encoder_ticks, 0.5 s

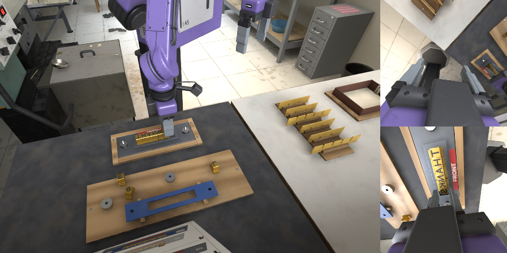R joints 152 -8 -28 133 49 -36 71, 347 -372 45, 0 0 -100, -86 50 0, 27. L joints 130 3 73 85 102 98 -137, 416 -82 231, 0 0 -100, 0 -100 0, 94. Torso joints 692. Base. Camera 720 -665 526, -48 51 -71, 73 68 -1
3775,1957,1729,3562,2607,1643,2860,27,3528,2079,2877,3020,3204,3164,494,94,692,0,0,2048

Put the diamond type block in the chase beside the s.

3684,2047,1582,3344,2595,1482,3001,27,3528,2079,2877,3020,3204,3164,494,94,692,0,0,2048
